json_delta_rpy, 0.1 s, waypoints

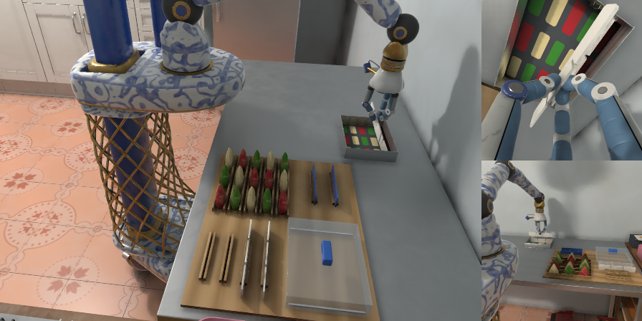R 631 -50 91, -2 0 -100, 100 0 -2, 0, tips 0 -9 146, 5 4 146, -6 4 145. Base. Camera 354 -1044 629, -10 80 -60, 99 13 2

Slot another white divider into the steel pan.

{"arm": {"position": {"x": 0.3, "y": -0.9, "z": -11.3}, "rotation": {"roll": 0.2, "pitch": -0.4, "yaw": 0.0}, "grip": 0.16, "thumb": {"thumb_x": 0.0, "thumb_y": 22.8, "thumb_z": -14.3}, "index": {"index_x": -25.1, "index_y": -16.3, "index_z": -22.5}, "middle": {"middle_x": 24.8, "middle_y": -15.7, "middle_z": -21.0}}, "base": {"forward": 0.1, "left": 0.3, "turn_left": 0.0}}
